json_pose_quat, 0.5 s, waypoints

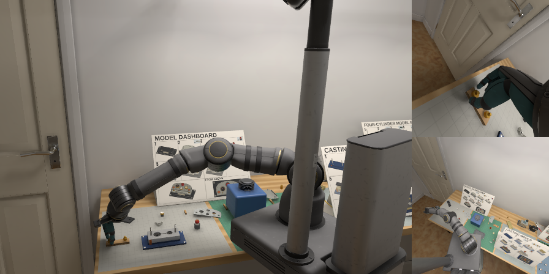R 440 480 840, 0 0 -100, 100 0 0, 13, tips 13 21 104, 13 58 105, 6 37 62. Base. Camera -530 777 1472, 79 -55 -27, -57 -82 1
{"arm": {"position": [0.440, 0.480, 0.840], "rotation": [0.001, -0.707, -0.707, 0.000], "gripper": 0.013, "thumb": [0.013, 0.021, 0.104], "index": [0.013, 0.058, 0.105], "middle": [0.006, 0.037, 0.062]}, "base": [0.000, 0.000, 0.000]}

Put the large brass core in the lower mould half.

{"arm": {"gripper": 0.005, "thumb": [0.013, 0.027, 0.104], "index": [0.013, 0.052, 0.105]}}
